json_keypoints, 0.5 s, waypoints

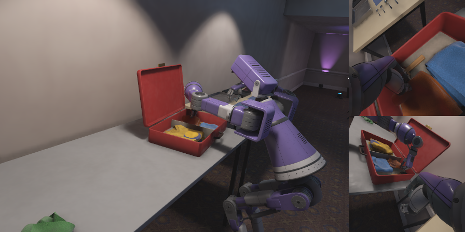R 470 -333 182, 5 7 -100, 57 81 9, 30, tips 15 25 124, 21 69 125, 4 69 125, -13 69 122. L 602 -18 67, -7 40 -91, -17 90 41, 1, tips 13 -35 124, 22 -51 126, 3 -50 127, -13 -47 122. Base. Camera -376 1328 604, 62 -72 -31, -74 -67 9
{"right": {"points": [463.1, -341.3, 301.7, 455.3, -352.9, 180.0, 483.7, -312.6, 184.4], "thumb": [15.1, 24.6, 124.3], "index": [21.2, 69.1, 125.4], "middle": [4.2, 69.3, 125.3], "ring": [-12.9, 69.4, 121.7]}, "left": {"points": [611.0, -66.4, 176.1, 600.7, -9.1, 70.7, 604.2, -27.7, 62.3], "thumb": [13.2, -34.6, 124.2], "index": [21.5, -50.8, 125.8], "middle": [3.5, -49.8, 126.6], "ring": [-12.9, -47.3, 121.8]}, "base": [0.0, 0.0, 0.000]}

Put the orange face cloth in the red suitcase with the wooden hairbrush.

{"right": {"points": [463.1, -341.3, 301.7, 455.2, -353.0, 180.0, 483.8, -312.5, 184.4], "thumb": [15.4, 24.5, 124.3], "index": [21.2, 69.2, 125.5], "ring": [-12.9, 68.7, 121.6]}, "left": {"points": [609.8, -58.8, 180.7, 598.5, 2.1, 75.6, 606.1, -38.8, 60.4], "thumb": [15.1, -23.7, 124.1], "index": [20.5, -69.7, 125.7], "middle": [3.1, -68.0, 125.7], "ring": [-14.0, -68.4, 122.3]}, "base": [0.0, 0.1, 0.000]}
